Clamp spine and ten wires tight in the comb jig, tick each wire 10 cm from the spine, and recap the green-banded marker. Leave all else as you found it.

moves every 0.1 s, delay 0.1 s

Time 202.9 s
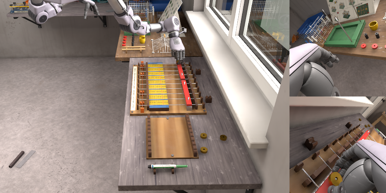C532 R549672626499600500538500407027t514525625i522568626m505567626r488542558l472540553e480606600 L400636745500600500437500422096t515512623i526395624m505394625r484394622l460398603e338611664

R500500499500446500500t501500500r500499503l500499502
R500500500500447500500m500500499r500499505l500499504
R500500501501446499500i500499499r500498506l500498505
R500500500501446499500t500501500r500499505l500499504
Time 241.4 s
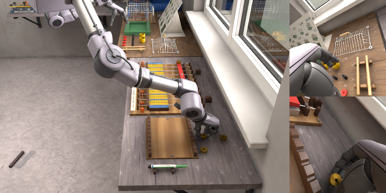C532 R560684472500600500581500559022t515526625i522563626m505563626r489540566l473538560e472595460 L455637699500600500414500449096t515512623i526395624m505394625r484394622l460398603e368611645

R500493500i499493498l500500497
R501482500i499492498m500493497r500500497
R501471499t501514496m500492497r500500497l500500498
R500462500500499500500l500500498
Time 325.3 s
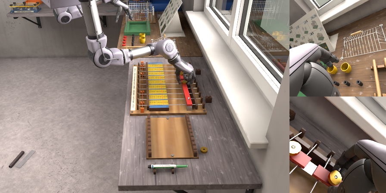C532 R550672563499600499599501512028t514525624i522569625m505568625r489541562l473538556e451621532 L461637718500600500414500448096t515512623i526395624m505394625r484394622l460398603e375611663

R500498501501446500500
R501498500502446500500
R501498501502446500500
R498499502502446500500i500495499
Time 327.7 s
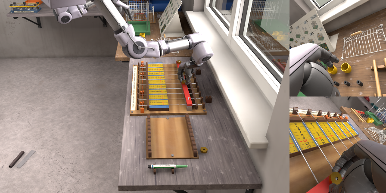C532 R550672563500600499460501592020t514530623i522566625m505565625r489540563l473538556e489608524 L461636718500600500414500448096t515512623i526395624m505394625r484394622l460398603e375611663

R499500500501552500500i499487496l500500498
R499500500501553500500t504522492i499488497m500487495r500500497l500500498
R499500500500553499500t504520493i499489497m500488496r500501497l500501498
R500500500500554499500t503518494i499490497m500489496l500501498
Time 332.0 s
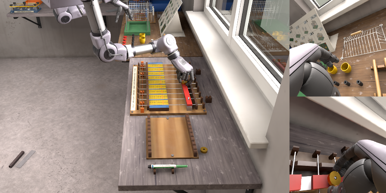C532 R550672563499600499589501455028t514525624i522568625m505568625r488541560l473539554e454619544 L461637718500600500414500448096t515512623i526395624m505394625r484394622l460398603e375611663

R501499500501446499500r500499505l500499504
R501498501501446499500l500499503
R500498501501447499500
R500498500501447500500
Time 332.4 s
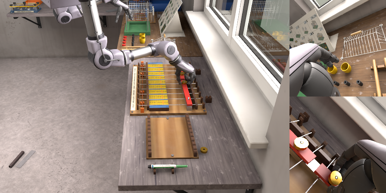C532 R550672564499600499595501532028t515525624i522568625m505568625r489540565l473538558e452621527 L461637718500600500414500448096t515512623i526395624m505394625r484394622l460398603e375611663

R501498500501446500500l500500501
R501498501502445500500
R498499502502446501500i500495499
R498499501501447500500
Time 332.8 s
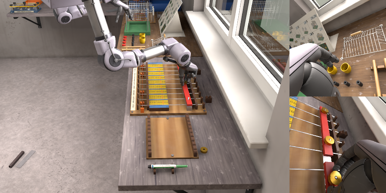C532 R550672563500600499544501590028t515525624i522569625m505568625r489540565l473538559e465617513 L461637718500600500414500448096t515512623i526395624m505394625r484394622l460398603e375611663

R500498500501447500500
R501498500502447500500i500500501
R502498501501447501500i500501500r500500501
R501499502501446501500
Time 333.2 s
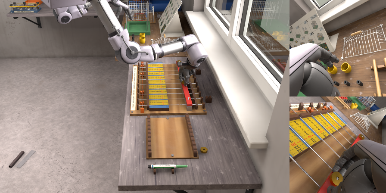C532 R550672563500600499468501595028t515525624i522568626m505568625r489540565l473538559e483611517 L461637718500600500414500448096t515512623i526395624m505394625r484394622l460398603e375611663

R500499502501446500500
R500499501500449500500
R500499501500468501500
hold
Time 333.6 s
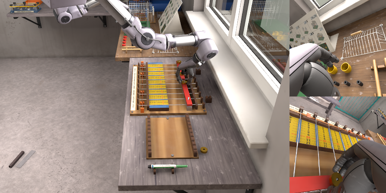C532 R550672564500600500413500549028t515525624i522568625m505568625r489540566l473538559e498602536 L461636718500600500414500448096t515512623i526395624m505394625r484394622l460398603e375611663

hold
hold
hold
hold
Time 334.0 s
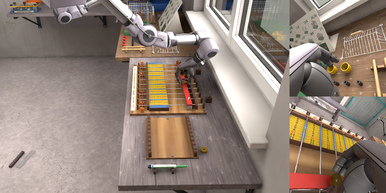C532 R550672563499600500411499545028t515525624i522568625m505568625r489540566l473538559e500600540 L461637718500600500414500448096t515512623i526395624m505394625r484394622l460398603e375611663

hold
R500500501500500499500
hold
hold
hold
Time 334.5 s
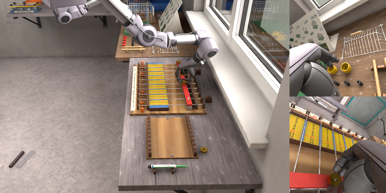C532 R550672564500600500411500545028t515525624i522568625m505568625r489540566l473538559e499601540 L461637718500600500414500448096t515512623i526395624m505394625r484394622l460398603e375611663

R501500500500503500500t500502500i500499500m500498500
R500500500500507500500t500505500i500496500m500495500
R500500499500516500500
R500500499500527500500t500505500i500496500m500495500
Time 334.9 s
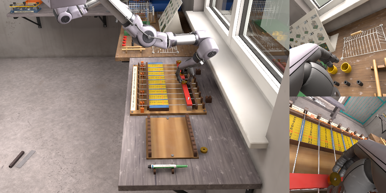C532 R550672564500600500413500549025t515527624i522567625m505566625r489540566l473538559e499601539 L461636718500600500414500448096t515512623i526395624m505394625r484394622l460398603e375611663

R499501499500540500500t500499500i500501500m500495500
R499501499500549500500t501506498i500497499m500497499
R499500499501553500500t502519494i499491497m500493496r500500498l500500498
R499500500501554500500t504531488i499486495m500487493r500500497
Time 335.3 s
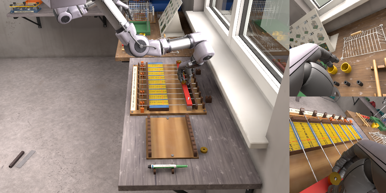C532 R550672564500600499452501588022t514527625i522566625m505563626r489540566l473538559e489608524 L461636718500600500414500448096t515512623i526395624m505394625r484394622l460398603e375611663

R499500500501554500500t505532487i499484495m500485493l500500497
R499500501501555499500r500500497
R499500501501555499500r500500497l500500498
R499500501500554499500l500500498
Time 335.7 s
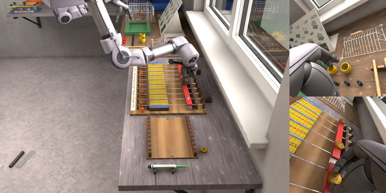C532 R550672563499600499530501595018t514531624i522565625m505562625r489540563l473538556e471615511 L461637718500600500414500448096t515512623i526395624m505394625r484394622l460398603e375611663

R499500501500555499500r500500497l500500498
R500500501500553499500
R500499501500542499500r500501497l500501498
R500499501499533499500
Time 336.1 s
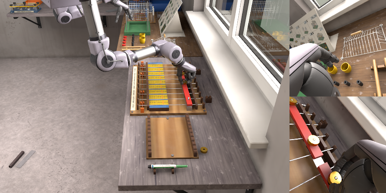C532 R550672563499600500589501546018t514531624i522565625m505562625r489540559l473538554e454620521 L461637718500600500414500448096t515512623i526395624m505394625r484394622l460398603e375611663

R501500501499527499500
R501499501499526499500r500501498l500501498
R501499501499526500500
R501500501500526500500
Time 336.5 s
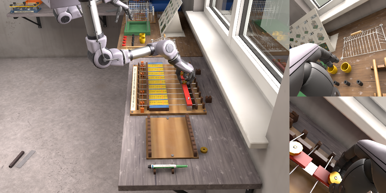C532 R550672564500600500600500503018t514531624i522565625m505562625r488541557l473539552e450621531 L461637718500600500414500448096t515512623i526395624m505394625r484394622l460398603e375611663

R501499501500526500500
R501499500499525500500
R501499500499526500500
R501499500499526500500
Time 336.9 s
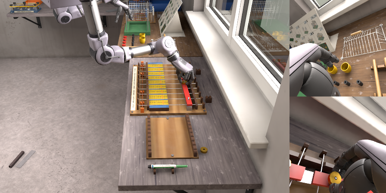C532 R550672564500600500594500465018t513530624i522564625m505562625r488542556l472540551e452620540 L461637718500600500414500448096t515512623i526395624m505394625r484394622l460398603e375611663

R501499500500526500500
R501499500500526500500
R501499500499526500500
R501499499499525500500t508530487r500501500l500501500
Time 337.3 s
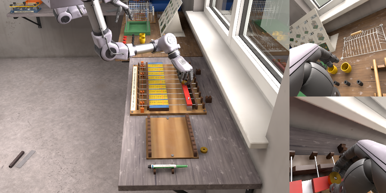C532 R550672564500600501574500433018t513531624i522564625m505563625r488542556l472540551e457618547 L461637718500600500414500448096t515512623i526395624m505394625r484394622l460398603e375611663

R501499499500518500500
R500499499500513500500
R500499499500509500500
R500499499500509500500t510531488
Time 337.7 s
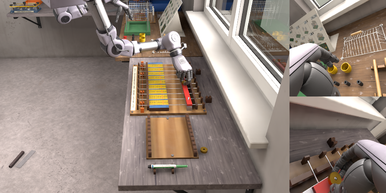C532 R550672564500600500552500415018t512530624i522564625m505563625r488543556l472541551e462616551 L461636718500600500414500448096t515512623i526395624m505394625r484394622l460398603e375611663

R500500500500499500500
hold
hold
hold
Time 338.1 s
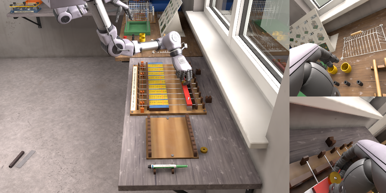C532 R550672564500600500551500414018t514530624i522564625m505562625r488543556l472541551e463616552 L461637718500600500414500448096t515512623i526395624m505394625r484394622l460398603e375611663

hold
R501500500500504500500
R501500500500508500500
R500500500500510500500
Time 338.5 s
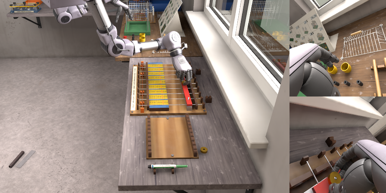C532 R550672564500600500550500413018t514530624i522564625m505563625r488543556l472541551e463616552 L461637718500600500414500448096t515512623i526395624m505394625r484394622l460398603e375611663

R500499500500510500500
R500500500500510500500
R500500499500511500500t510531487
R500500499500510500500
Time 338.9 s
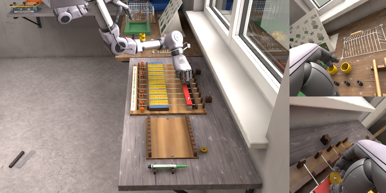C532 R550672564501600500537500407018t513530624i522564625m505563625r488543556l472541551e466615554 L461637718500600500414500448096t515512623i526395624m505394625r484394622l460398603e375611663

R500500500500510500500
R500499500500508500500
R500500500500505500500
R500500499500504500500
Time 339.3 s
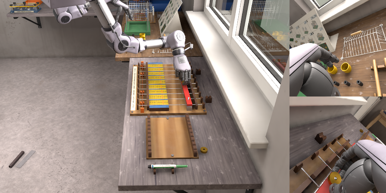C532 R550672564501600500525500403018t513530624i522564625m505563625r488543556l472541551e469613555 L461637718500600500414500448096t515512623i526395624m505394625r484394622l460398603e375611663

R500500499500504500500
R500500500499504501500
R500499500499504501500t511531487
R500500499500504500500
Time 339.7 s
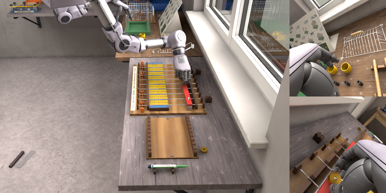C532 R550672564500600500521500402018t513530624i522564625m505563625r488543556l472541551e470613556 L461636718500600500414500448096t515512623i526395624m505394625r484394622l460398603e375611663

R500500499500504500500
R500500499500504500500
R500500499500505500500
R500500499500505500500t512532487
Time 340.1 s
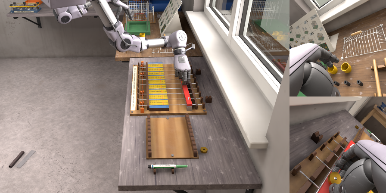C532 R550672564500600500516500401019t513530624i522564625m505563625r488543556l472541551e472612556 L461636718500600500414500448096t515512623i526395624m505394625r484394622l460398603e375611663

R500500499500504500500
hold
hold
Rt502530487m500485493
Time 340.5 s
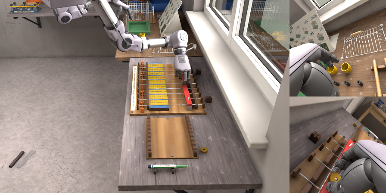C532 R550672564501600500512500401017t521531624i522563625m505563625r488543556l472541551e473612557 L462636718500600500414500448096t515512623i526395624m505394625r484394622l460398603e375611663

hold
R499500500500500500500
hold
R499500499t501529487
hold
Rt500525490i499488496m500487494
Rt500511497i500495499m500494498
Rt501500500i500501500m500500501
Rt501500500m500501500
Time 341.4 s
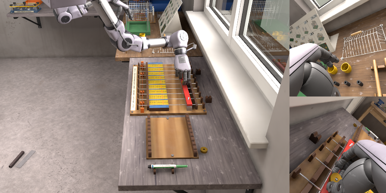C532 R550672564501600500512500401018t519530624i522563625m505563625r488543556l472541551e473612556 L462636718500600500414500448096t515512623i526395624m505394625r484394622l460398603e375611663

Rt501500500i500501500
Ri500501500m500501500
Rt500499500i500503500m500503500
Rt499495499i501507500m500506500r500499502l500499502
Rt496492499i501509500m500507499r500499505l501498505
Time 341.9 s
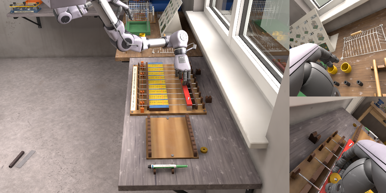C532 R550672564501600500512500401023t520527625i522565625m505565626r488543556l472541551e473612556 L461637718500600500414500448096t515512623i526395624m505394625r484394622l460398603e375611663

Ri501506501m500505500r500499505l501498506
Rt496497500i500502500m500503500r500499505l500498505
Rr500499505l500499503
Rr500499504l500500502
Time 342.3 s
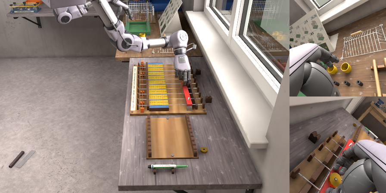C532 R550672564501600500512500401037t516520624i523573626m505572625r488541561l473538557e473612556 L461637718500600500414500448096t515512623i526395624m505394625r484394622l460398603e375611663

R500496501r500499503
R499490501500501500500t500501500l500500501
R499488500
R500489500
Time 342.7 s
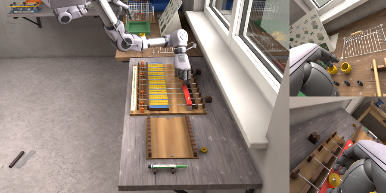C532 R550670564501600500511500401037t515521624i523572625m505572625r489540565l473538559e473612557 L461637718500600500414500448096t515512623i526395624m505394625r484394622l460398603e375611663

R500493500
hold
hold
hold
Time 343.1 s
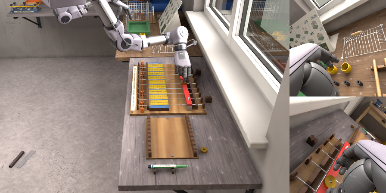C532 R550667564501600500511500401036t515521624i523572625m505572625r489540566l473538559e472612557 L461637718500600500414500448096t515512623i526395624m505394625r484394622l460398603e375611663

hold
B499498500
B494490500
B487478500
B480465501
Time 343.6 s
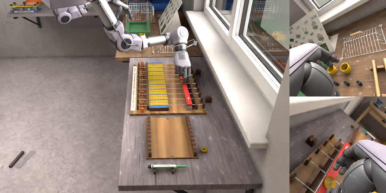C532 R550667562501600500511500401036t515521624i523572625m505572625r489540566l473538559e472612555 L461636715500600500414500448096t515512623i526395624m505394625r484394622l460398603e375611662

B475456501
B471450501
B470449501
B473452501
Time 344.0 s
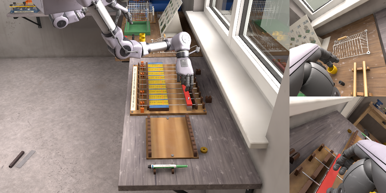C532 R550667539501600500511500401036t515521624i523572625m505572625r489540566l473538559e473612535 L462636693500600500414500448096t515512623i526395624m505394625r484394622l460398603e375611641

B477459501
B483470501
R500500503 B490483500
hold
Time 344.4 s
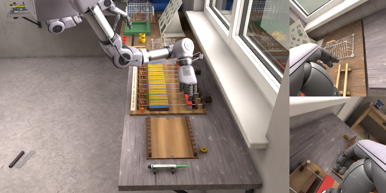C532 R551667520501600500512500401036t515521624i523572625m505572625r489540566l473538559e473612514 L462637673500600500415500448096t515512623i526395624m505394625r484394622l460398603e375611620

hold
hold
hold
hold
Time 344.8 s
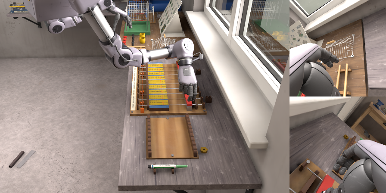C532 R551667521501600500512500401036t515521624i523572625m505572625r489540566l473538559e473612513 L462636674500600500415500448096t515512623i526395624m505394625r484394622l460398603e376611619

hold
hold
hold
R503498496500493500500
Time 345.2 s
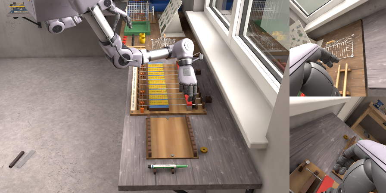C532 R551667520501600500512500401036t515521624i523572625m505572625r489540566l473538559e473612513 L462637674500600500415500448096t515512623i526395624m505394625r484394622l460398603e376611619

R507496492500484500500
R511494486500474500500
R514492483501468500500
R514492479501465500500
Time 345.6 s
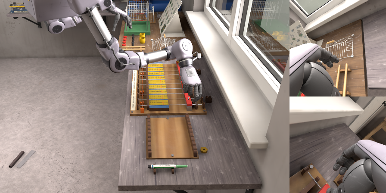C532 R555665516500600500539500408036t515521624i523572625m505572625r489540566l473538559e470614508 L462636674500600500415500448096t515512623i526395624m505394625r484394622l460398603e376611619

R513492478501463500500
R511493477500464500500
R510494475500463499500
R508496474501464499500
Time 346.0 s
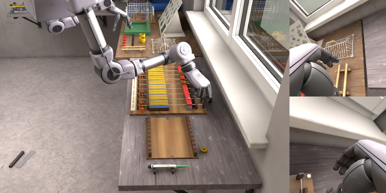C532 R560661507499600501581501441036t515521624i523572625m505572625r489540566l473538559e465619492 L462637674500600500415500448096t515512623i526395624m505394625r484394622l460398603e375611619

R507496472501463500500
R506497470500463500500
R504497469500463499500
R502499467501464499500
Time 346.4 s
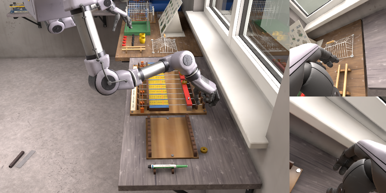C532 R563660495500600501600500492036t515521624i523572625m505572625r489540566l473538559e464617467 L462636674500600500415500448096t515512623i526395624m505394625r484394622l460398603e375611619

R500500465501464500500
R499500464501464500500
R497501463501464500500
R495503461500465501500
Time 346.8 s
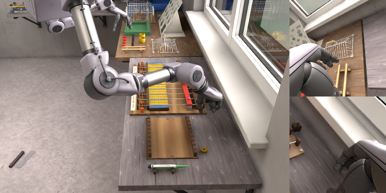C532 R563660480500600501589499546036t515521624i523572625m505572625r489540566l473538559e468602436 L462637674500600500415500448096t515512623i526395624m505394625r484394622l460398603e375611619

R494504460500465501500
R493504459500467500500
R491505458500468500500
R490511460500470501500
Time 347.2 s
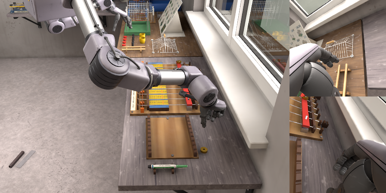C532 R560662463500600500555500584036t515521624i523572625m505572625r489540566l473538559e477581420 L462637674500600500415500448096t515512623i526395624m505394625r484394622l460398603e375611619

R491518464500473501500
R493523476500481500500
R496525491
R499518498500498501500
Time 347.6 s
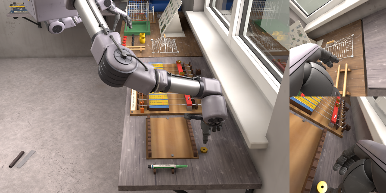C532 R557669450501600500524500597036t515521624i523572625m505572625r489540566l473538559e483581423 L462637674500600500415500448096t515512623i526395624m505394625r484394622l460398603e376611619

R500508500
hold
hold
hold
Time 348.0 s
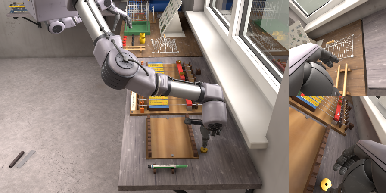C532 R557673450500600500524500597036t515521624i523572625m505572625r489540566l473538559e484586427 L462637674500600500415500448096t515512623i526395624m505394625r484394622l460398603e376611619

hold
hold
R499500500
hold
hold
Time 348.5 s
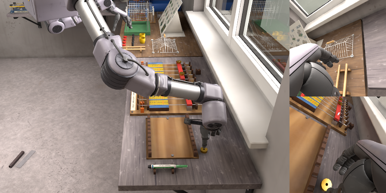C532 R557673450500600500524500597036t515521624i523572625m505572625r489540566l473538559e484586427 L462637674500600500415500448096t515512623i526395624m505394625r484394622l460398603e376611619

hold
R500508500
R500517500
R500520500
R500519500
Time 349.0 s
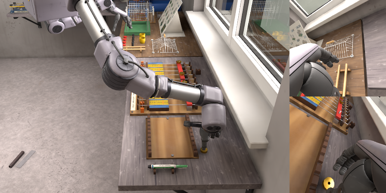C532 R557676450500600500524500597036t515521624i523572625m505572625r489540566l473538559e484588430 L462637674500600500415500448096t515512623i526395624m505394625r484394622l460398603e376611619

R500516499
R500512500
R500507501
hold
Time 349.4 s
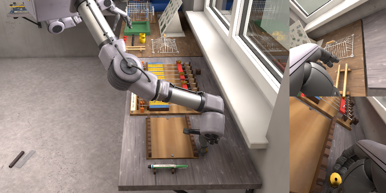C532 R557683450500600500524500597036t515521624i523572625m505572625r489540566l473538559e487593436 L462637674500600500415500448096t515512623i526395624m505394625r484394622l460398603e376611619

hold
R500500499
hold
Rt500501500i500499500m500498500
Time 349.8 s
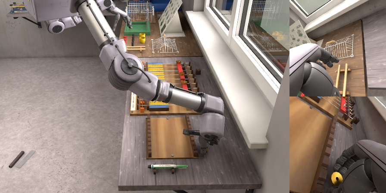C532 R557684450500600500524500597036t515521624i523572625m505572625r489540566l473538559e487593437 L462637674500600500415500448096t515512623i526395624m505394625r484394622l460398603e376611619

Rt500504500i500496500m500495500
hold
Rt500504500i500496500m500495500
Rt500504500i500496500m500495500
Ri500496500m500495500
